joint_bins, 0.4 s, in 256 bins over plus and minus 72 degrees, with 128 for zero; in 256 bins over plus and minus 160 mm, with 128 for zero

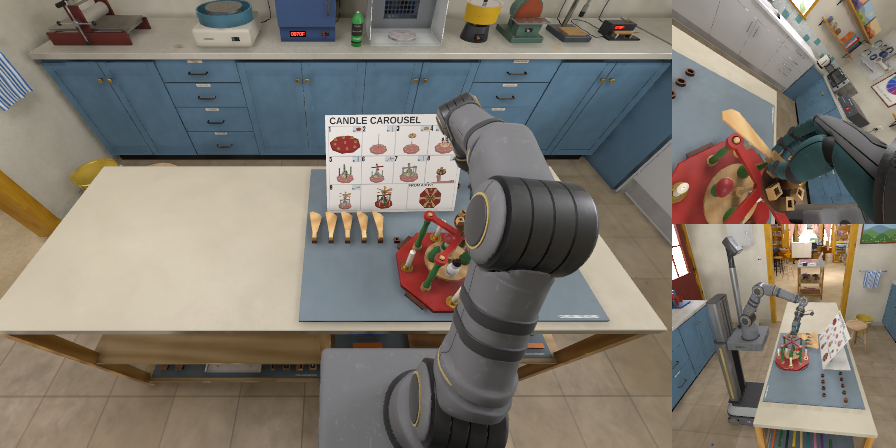R joints 9 20 1 88 -35 88 118, 441 -161 255, -1 0 -100, -50 -87 0, 7, tips 13 29 104, 20 49 105, 5 49 105. Torso joints 575. Base. Head 0 52. Camera 15 159 721, 62 0 -78, 0 -100 0

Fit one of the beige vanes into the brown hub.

128 128 128 128 128 128 128 0 128 128 128 128 128 128 128 128 128 128 128 128 128 128 128
